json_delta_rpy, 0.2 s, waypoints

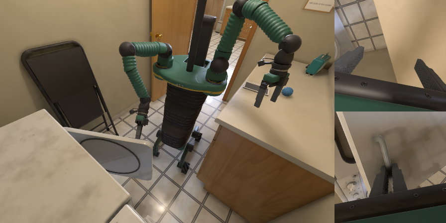R 590 -94 767, 78 25 -57, -54 -17 -82, 11. L 292 481 1102, 10 13 -99, -78 62 0, 110. Base. Camera 1036 270 1528, -68 -28 -67, -44 90 7

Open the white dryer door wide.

{"right": {"position": {"x": -49.8, "y": -25.7, "z": -1.2}, "rotation": {"roll": -0.6, "pitch": 0.5, "yaw": 6.0}, "grip": 0.00}, "left": {"position": {"x": -0.4, "y": -0.3, "z": 0.3}, "rotation": {"roll": 0.1, "pitch": 0.0, "yaw": 0.0}}, "base": {"forward": 0.0, "left": -0.1, "turn_left": 0.0}}
